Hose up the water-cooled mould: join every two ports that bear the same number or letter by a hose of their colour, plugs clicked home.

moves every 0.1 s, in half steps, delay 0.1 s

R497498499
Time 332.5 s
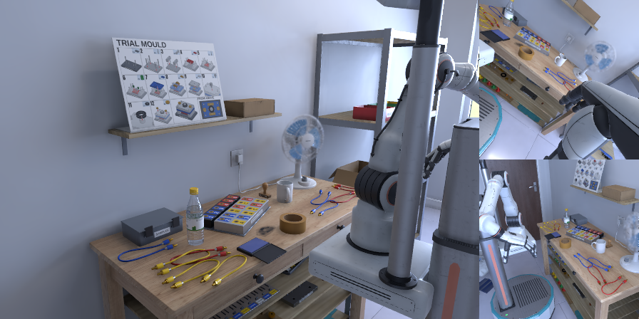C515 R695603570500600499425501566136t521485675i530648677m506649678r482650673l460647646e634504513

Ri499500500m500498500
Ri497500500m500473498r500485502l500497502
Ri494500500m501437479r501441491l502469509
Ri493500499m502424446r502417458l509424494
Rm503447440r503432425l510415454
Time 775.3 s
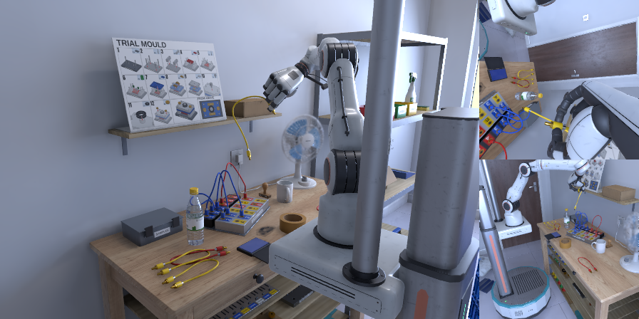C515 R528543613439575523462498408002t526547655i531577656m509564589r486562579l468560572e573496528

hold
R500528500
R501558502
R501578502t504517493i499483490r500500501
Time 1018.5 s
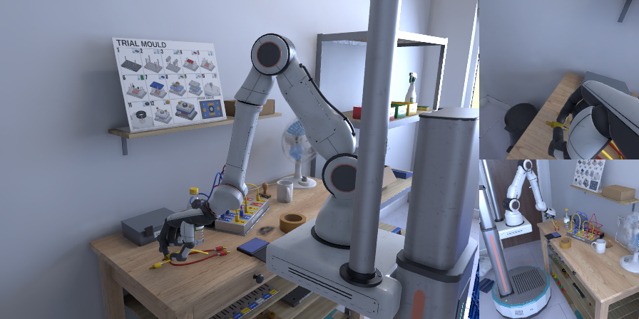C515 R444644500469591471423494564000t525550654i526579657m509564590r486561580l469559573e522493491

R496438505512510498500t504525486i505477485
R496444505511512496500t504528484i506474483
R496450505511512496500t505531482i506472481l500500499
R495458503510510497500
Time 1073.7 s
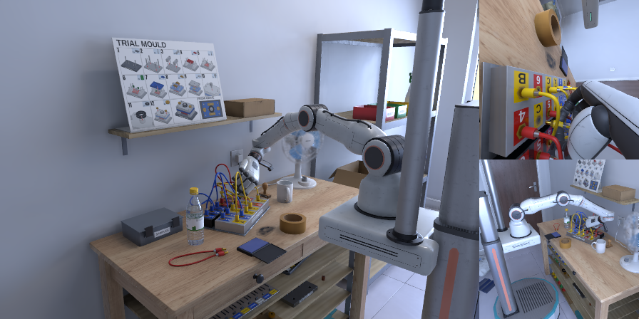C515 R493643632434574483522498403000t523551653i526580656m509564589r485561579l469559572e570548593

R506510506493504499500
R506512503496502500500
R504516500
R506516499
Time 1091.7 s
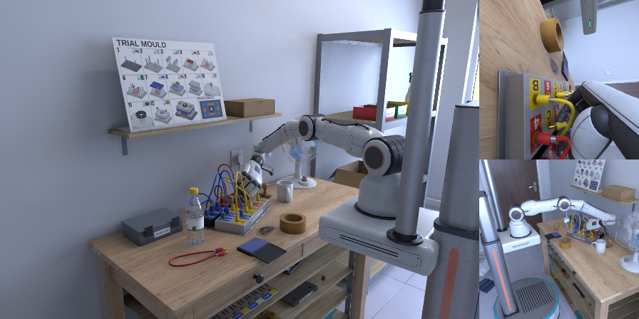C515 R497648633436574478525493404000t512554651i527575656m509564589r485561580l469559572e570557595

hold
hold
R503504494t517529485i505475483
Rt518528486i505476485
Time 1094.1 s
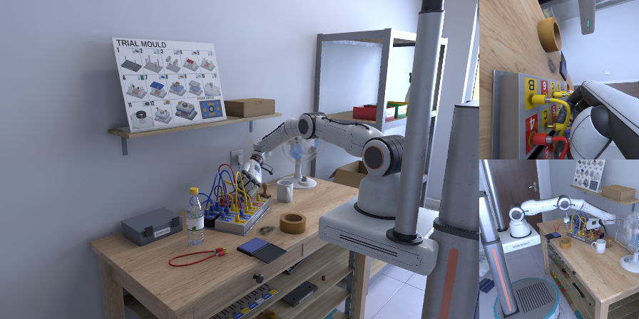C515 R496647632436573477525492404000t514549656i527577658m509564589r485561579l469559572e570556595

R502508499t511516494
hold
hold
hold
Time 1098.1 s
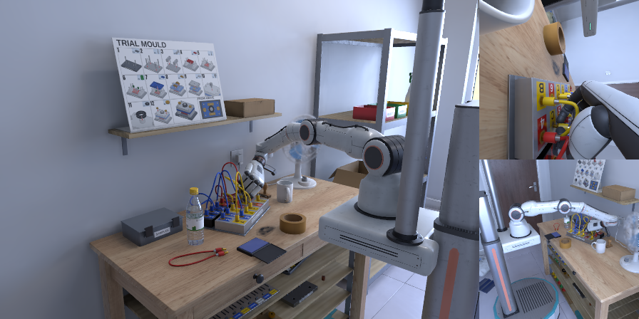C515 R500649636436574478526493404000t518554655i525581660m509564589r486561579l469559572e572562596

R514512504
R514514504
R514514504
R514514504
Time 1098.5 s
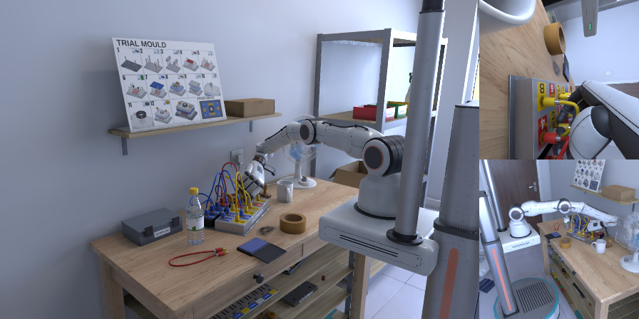C515 R500649636436574478526493404000t517554655i525581660m509564589r486561579l469559572e572561596

hold
hold
R508506502t509520488i505475483m500499501r500500501l500500501
R504502500t508509494i503487490m500498507r500498506l501499502
R503500501t507496499i500502495m500499508r500497512l501497507
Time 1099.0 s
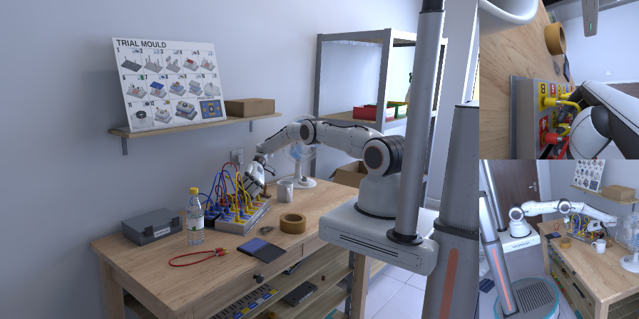C515 R500650635436574478525493404000t517554655i526581661m509564589r486561579l469559572e572561596

Rt506491500i499507496m500498512r500499508l501497511
Rt506490501i499507497m500499510r500499505
Rt506490501i499506499m500500507r500500505l501499505
R504494500501502502500t506491501i500502500r500500506l501500502
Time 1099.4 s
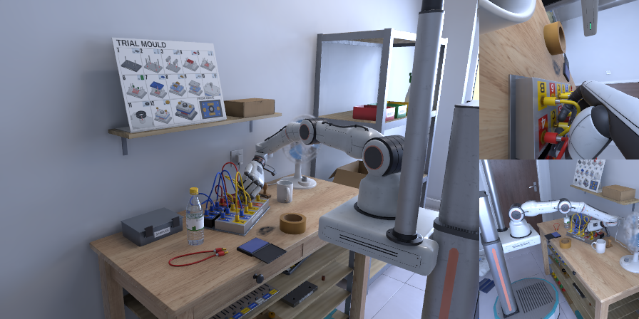C515 R499650636436574478525493404004t521549654i525587656m509561603r486558590l469556583e572561596

R500486500504502503500r500500506
R497480499504502503500t505493502i500498501r500499505
R497478499504500503500
R496476500506500503500t502496501r499500501
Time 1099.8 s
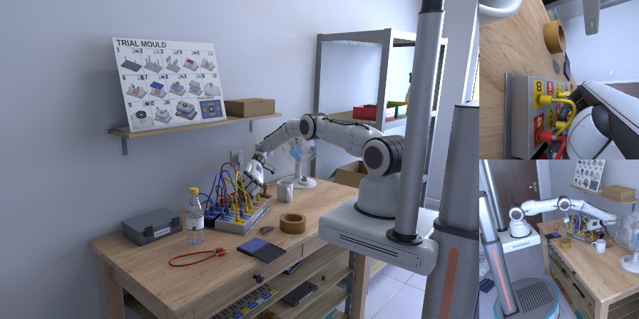C515 R498648635436574480525496403011t526543654i525589656m509562605r486557596l470556585e572556596

R497480499r499500500
R500488500503502501500t500499500r500500499
Rt500501500r500500499
Rt499502500r500500498
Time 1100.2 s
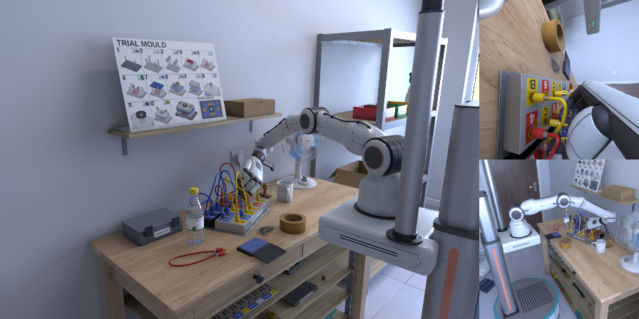C515 R497644635435574483525500403014t527540655i525589657m509562605r485556597l470556585e572550595

Rt499502500r500500498
Rt499502500r500500498
Rt500502500r500501498
Rt500502500r500501498
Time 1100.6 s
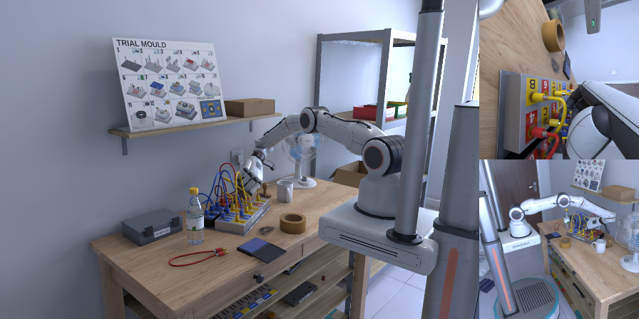C515 R497644635435574483525500403010t525544655i525589657m509562605r486557595l470556585e572550595

hold
Rt500501499
Rt500501499r500500499
R501496497t500505500i500495500
R499494494
R500494491i500494499r501500500
Rt500503500i500501499r500500501
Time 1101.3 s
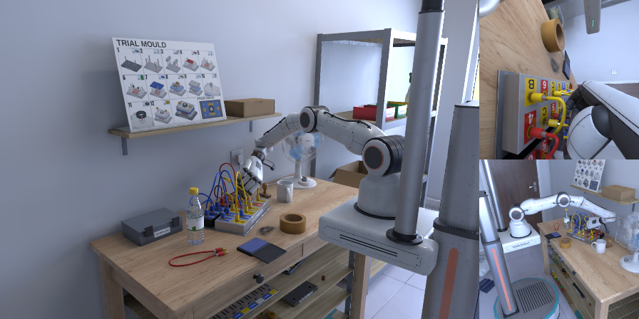C515 R497644635435574483525500403003t524549655i525585657m509562605r486557593l470556585e572549594

hold
Rt501503500
Rt501504499
hold
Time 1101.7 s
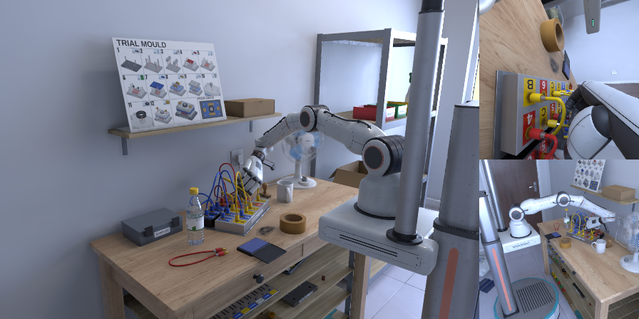C515 R497644635435574483525500403001t524552655i525586656m509562605r486557594l470556585e572548594

Rt500504499
Rt500503500
Rt500498500
R502500499t501504497i501493497m500500498r500500498l500500499
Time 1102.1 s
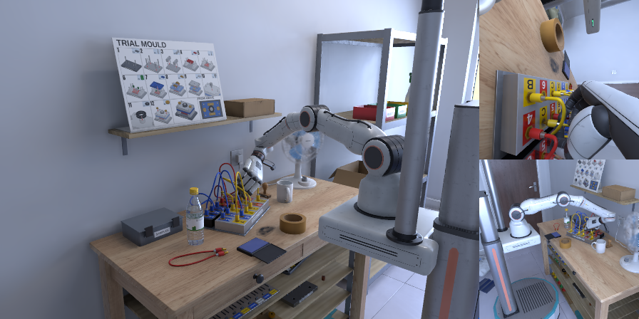C515 R497644635435574483525500403000t524555655i525586656m509562605r486557594l470556585e572548594

R499502498t502512494i502486494m500500496r500500496l500500496
Rt502512494m500500495r500500496
R501500497500500500500t502513494m500500495r500500496l501501496
Rt502514493i502487494m500500496r500501496l501501497
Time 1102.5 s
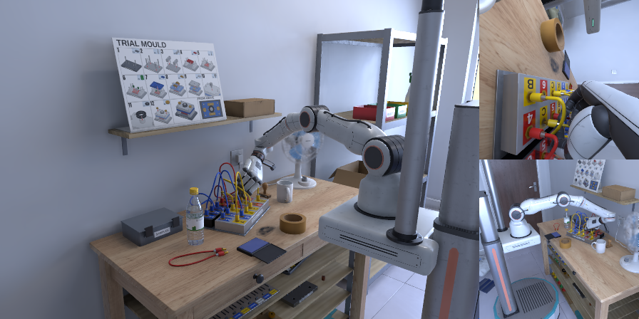C515 R497644635435574483525500403000t524555654i526583656m509562601r486557590l470556581e571549594

Rt503515492m500500496l500501497
Rt503516492i503486493r500501497
hold
Rt503517491i503484492m500500499r500501498l501500499
hold
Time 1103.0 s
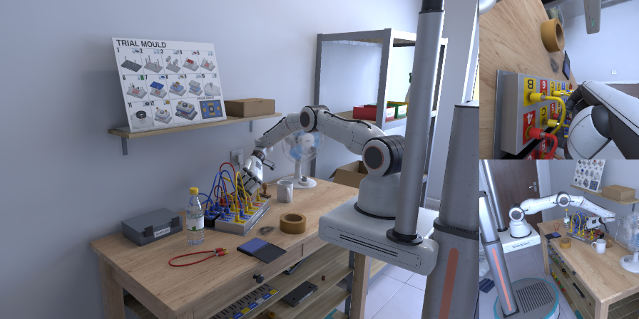C515 R497644635434574483525500403000t524555654i526583656m509562596r486558586l469557578e571549594

Rt503518490i503483491r500501498
R502504499
R502510499t503520490i504482490m500501499l500501499
R503516501
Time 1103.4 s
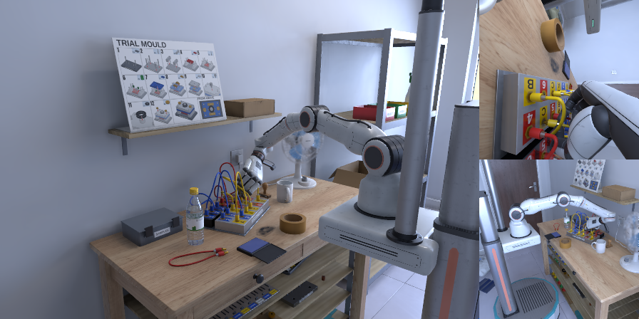C515 R497644635434574483525500403000t524555654i525583656m509562595r486559585l470557577e571549594

R505522502t504520489i504481489m500500499r499500499
R505530502t504521488i502479488m500500499
R506534503
R505526504
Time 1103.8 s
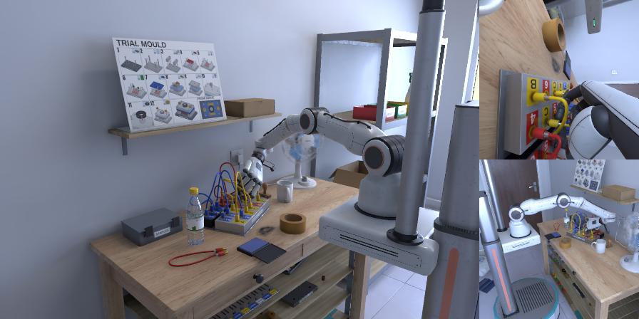C515 R497646635435574483525500403000t518556653i532584657m509563594r486559584l469558576e571551595

Rt511521489i501478487m500500499r500501498l501500499
hold
Rt512522489i504477487m500500499
hold
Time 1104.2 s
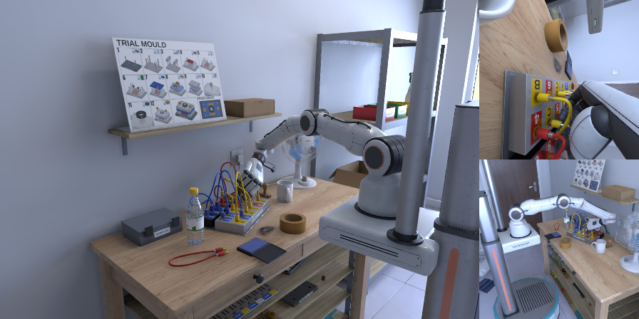C515 R498647636434574483525500403000t515557653i525584656m509563593r486560583l469558575e572552595

Rt512523488i505476486m500500499l500500499
R500520496
R501520493t512524487i505475485r500500499
R501524493
R502528495t513525486i505474484m500501499r500501499
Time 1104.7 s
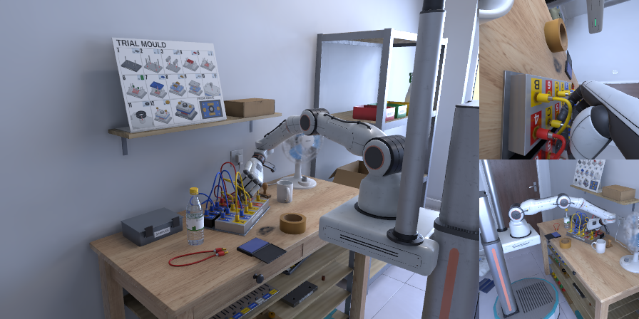C515 R498647636434574484525500403000t515557653i526584656m509563592r486560582l469558574e572552595

R503530496
R503526496
Rt514527485i506473484m500500499r500500499l501501499
hold
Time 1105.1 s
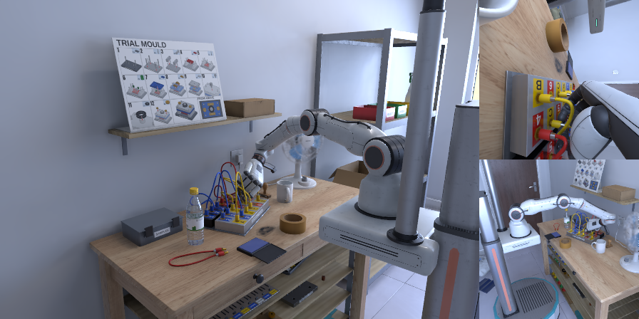C515 R498648636434574484525501403000t515557652i525584656m509564591r486561581l469558574e572552595

Ri506472483
Rt514528484m500500499r500500499l500500499
R500522496i506471482
R501516497
R501510497
R502504499
R502498499
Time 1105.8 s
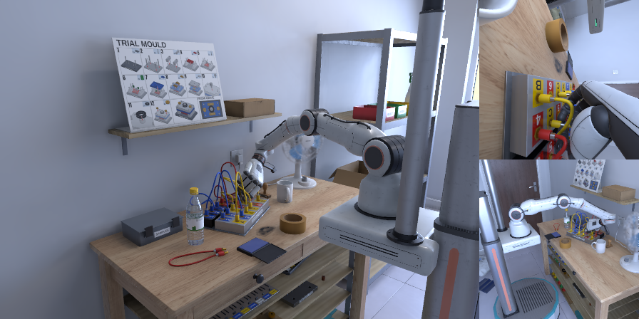C515 R498648636435574483525500403000t515557653i526584656m509564589r486561580l469559572e572552595

R502496499t514529483r499501499
R502494499
hold
hold
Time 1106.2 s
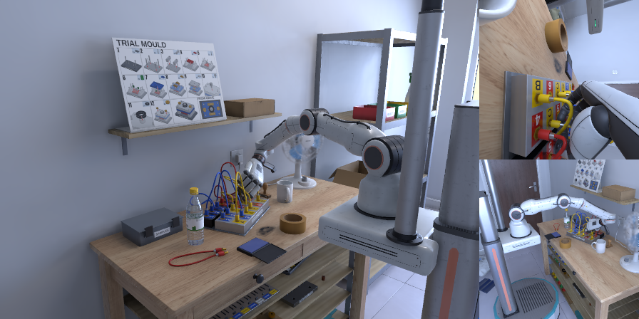C515 R498647635435574483525500403000t516557653i526583657m509564589r485561580l469559572e572552595

Rt513529482i505471481
Rt512522486i504476485m500499502r500499502l501499502
Rt509504496i501492494m500499508l501499504
Rt506488501i499506499m499498514r500498507l501499507
Rt505485501i498509500m499499513r500497512l501497510
Rt506484502i498511501r500498512l501498507
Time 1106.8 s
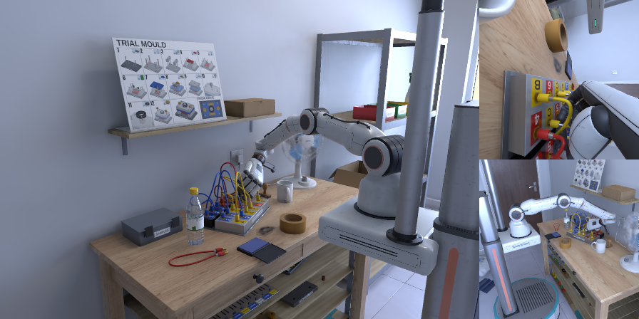C515 R498647635434574483525500403000t520553653i526584655m509562598r485560583l469558576e572551595

R502498499t505488501i498505501r500499509l501498504
Rt505491500r500500506l501500502
Rt503494501i500499500
Rr500500501
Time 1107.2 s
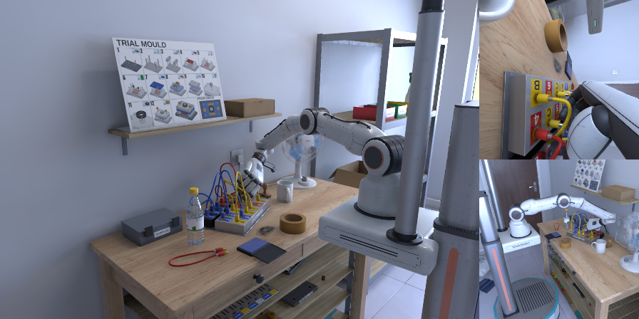C515 R498646636434574483525500403017t525539654i524594657m509562605r486557596l470555584e572551595

Rt501497501i500498500
Rt501499501i500499500r501500499
hold
R506496499t501500501r500500499
R510488501t501500501r500500498
R517480502t501501501r500501498
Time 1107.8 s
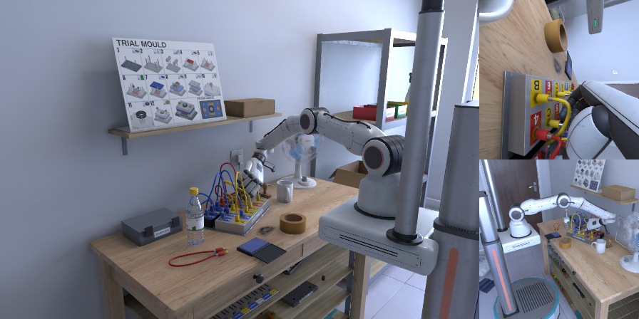C515 R498646636435574483525500403018t525538655i524593657m509562605r486557596l470555585e572551595

R523472504498502501500t501500500r500501498
R531464506500508500500t501501500
R539454508500516500500t501501499
R550442511500522500500
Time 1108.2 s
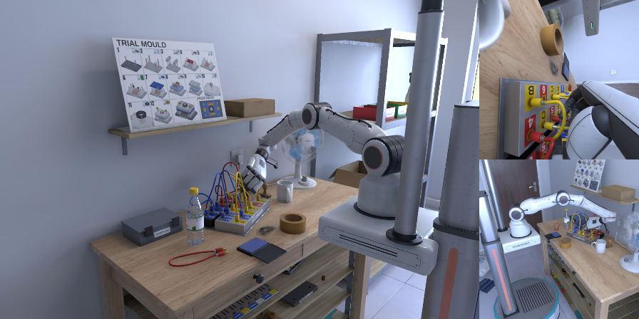C515 R503639637434574486521501402016t524540656i524593657m509562605r486557594l470555585e576540594

R558430514499530498500
R562422514497532499500
R564420513498528501500
R564424513500520500500t500501500
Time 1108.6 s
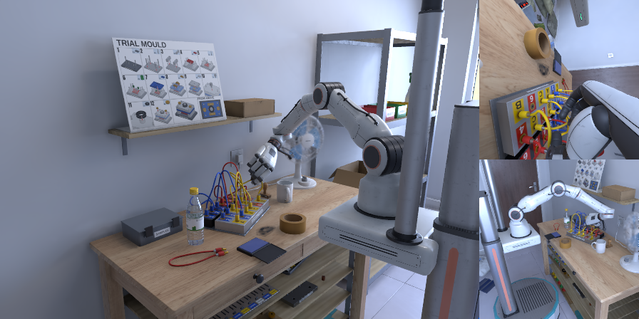C515 R513626640432574499502500400016t525540655i524593657m509562605r486557594l470555585e584524590

R562424514500514500500
R557428512t499501500
R551434510497502499500t499500500
R531460506
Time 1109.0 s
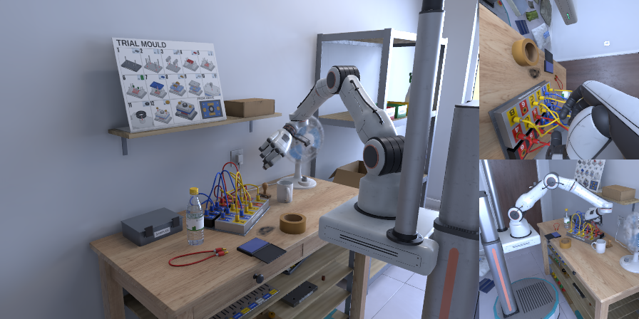C515 R528608644432573507490501400015t525541655i524593657m509562605r486557594l470555585e595510584

R513484502
hold
hold
R486482471503498494500t500501500i500498500
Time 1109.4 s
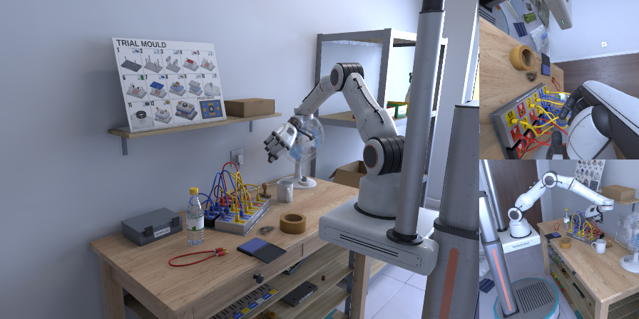C515 R531605645433574507490500401015t524541655i524593657m509562605r486557594l470555585e596510584

R473466442507494484500t500503499i500497499m500500499l500500499
R463466420508492477500t500501500i500498500m500501500
R457480410509492475500t500503498i500496498m500500499r500500499l500500499
R454490404509492475500t500499500i500499500m500500501r499500500l500500501
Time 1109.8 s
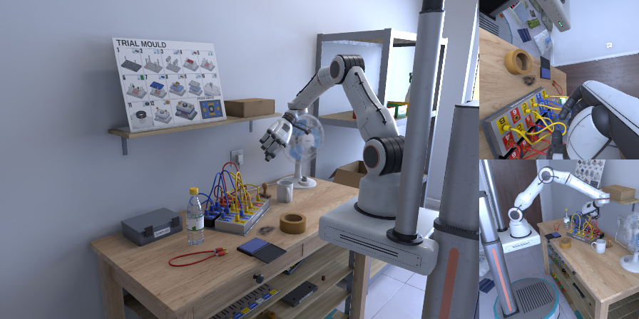C515 R526600635440580507494504400012t524542654i524591656m509562604r486557594l470555584e593501575

R456492403508492473500t500499500i500501500
R457494405508492473500t500499501i500501501
R455494406509492475500
R456496403509492475500l501500500
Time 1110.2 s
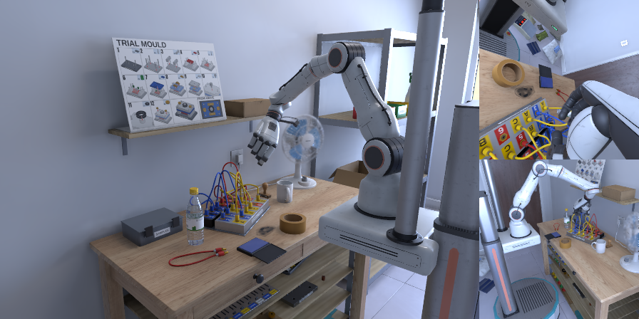C515 R517600615457590511501513401013t524542654i525591657m509561605r485557594l470556585e588492560

R457498405506492474500
R457498405506492474500
R457500405507492476500
R457498405507492476500
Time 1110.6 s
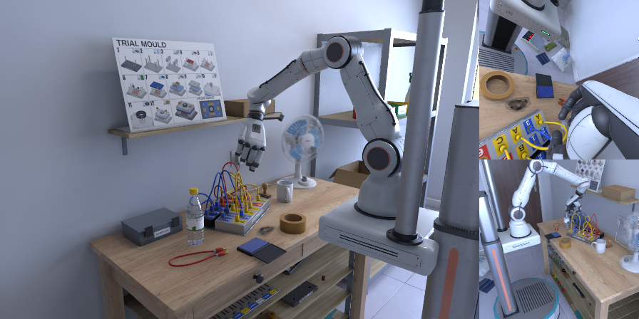C515 R507600592478596517511520403013t524542655i525591657m509561605r485557594l470556585e580489547

R458498407507492476500
R458500407507492476500
R460500406506492474500
R458500407506492474500
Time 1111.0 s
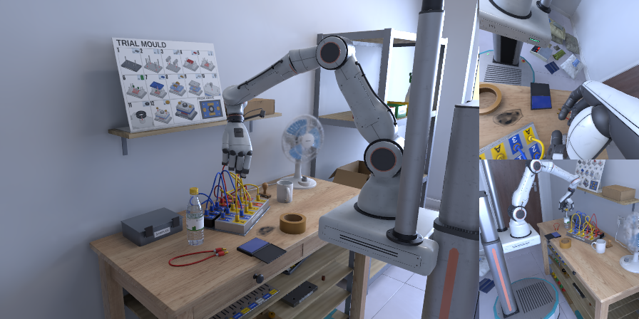C515 R499600575494597522520523405013t524542655i525591657m509561605r485557594l470556585e573491541

R458502407507492476500
R459510409507494476500
R461520412507494476500
R464536417508494477500
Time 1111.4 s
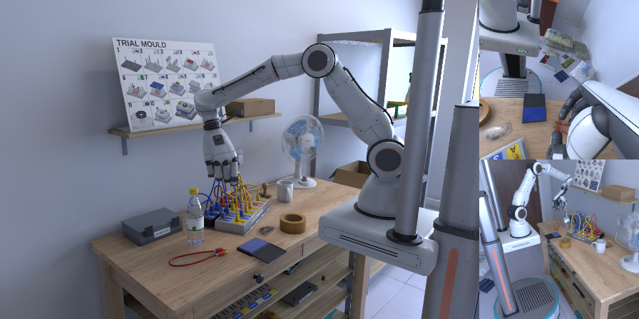C515 R490601555512595529530524408013t524542655i525591657m509561605r485557594l470556585e560497535

R466550418506494478500
R471562427506494481500
R473574439505494484500
R479584450504496486500
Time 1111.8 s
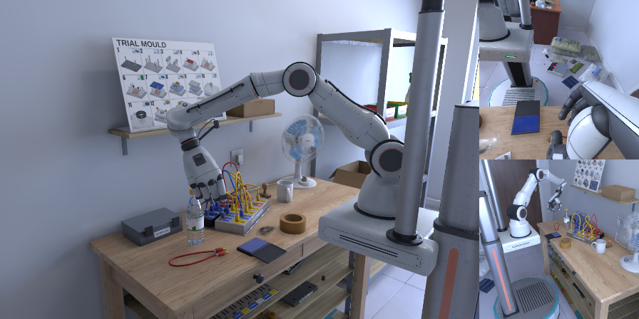C515 R482611538527590536539524411013t524542655i525591657m509561605r485557594l470556585e544511528

R485588460504498491500
R490590474502498495500
R493590483499498498500
R496580493
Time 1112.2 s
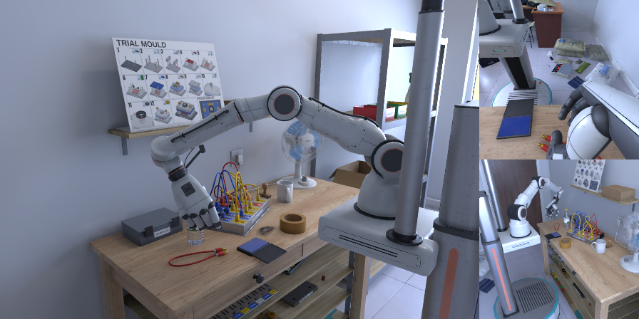C515 R478630529534585539543523413013t524542655i525591657m509561605r485557594l470556585e532529524

R499566498499498503500
R503550501
R503538501
R501518502
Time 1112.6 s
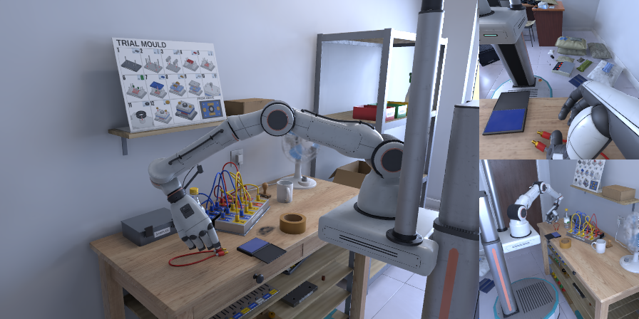C515 R478646527535585540544522413013t524542655i525591657m509561605r485557594l470556585e528539523

hold
hold
hold
hold
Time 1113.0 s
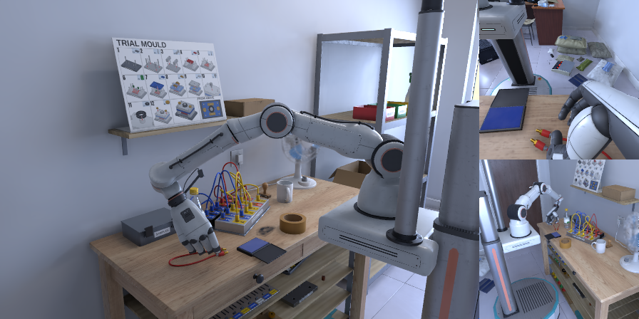C515 R478648528534585539544522413013t524542655i525591657m509561605r485557594l470556585e528540523

hold
hold
R505498502
hold
R503498501
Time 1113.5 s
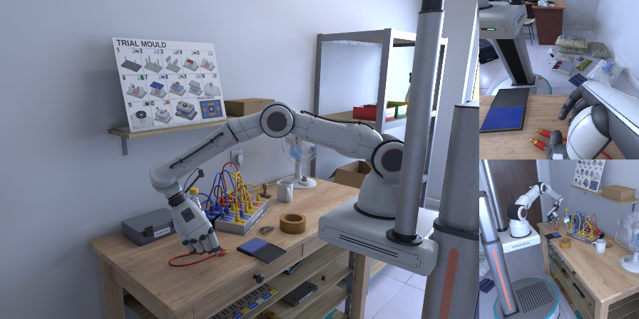C515 R478648528534586539544522413013t524542655i525591657m509561605r485557594l470556585e528539523

hold
hold
R511510512502502499500
R517522523503502496500
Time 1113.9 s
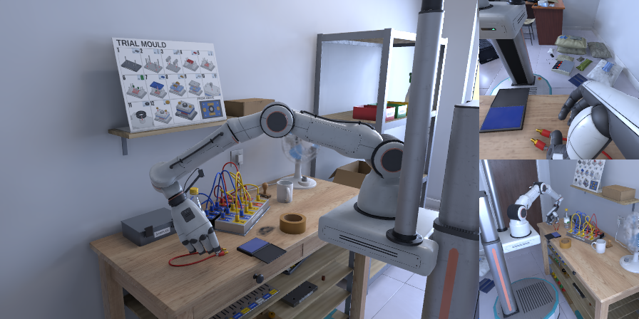C515 R478649528534585539544522413013t524542655i525591657m509561605r485557594l470556585e528539524

R518530524502502495500
R516530521503502496500
R513528516
R508522510
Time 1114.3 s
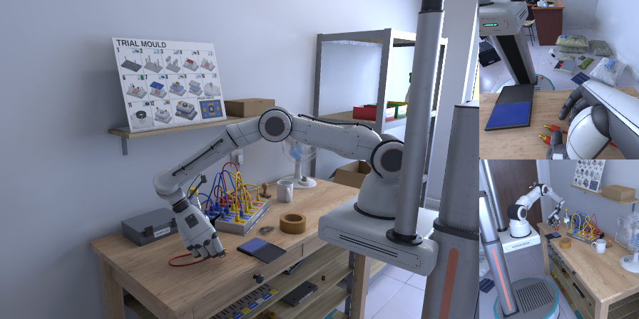C515 R482656533538583540543522413013t524542655i525591657m509561605r485557594l470556585e527544526

R505518504
R504514503
hold
R503500501
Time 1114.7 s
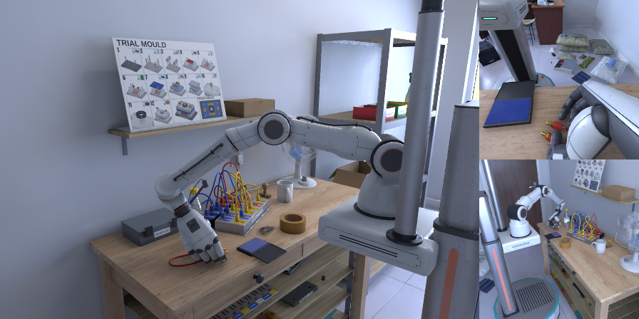C515 R482659534538583540544522413013t524542655i525591657m509561605r485557594l470556585e527546527

hold
hold
R503500501
R504502500
R504504500
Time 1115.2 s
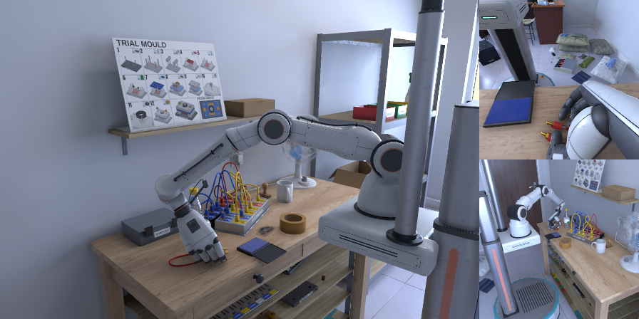C515 R482660534537584540543523413012t525542654i525591657m509561605r485557594l470556585e527545527

R504506500
hold
hold
R507504496t498499501
